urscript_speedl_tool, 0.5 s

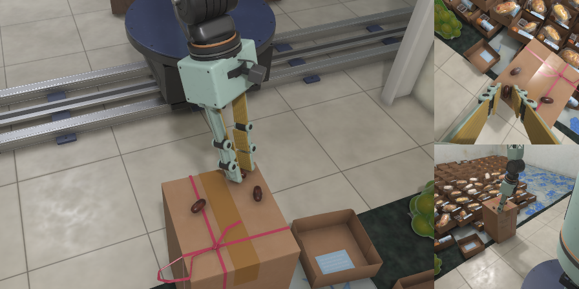R 61 637 568, 22 95 -22, -63 -4 -78, 30. Camera 977, 2 72 70, 100 -3 0

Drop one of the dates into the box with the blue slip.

speedl(in_tool([0.002, -0.001, -0.010, 0.00, 0.00, 0.00]), a=5)
rq_move(235)
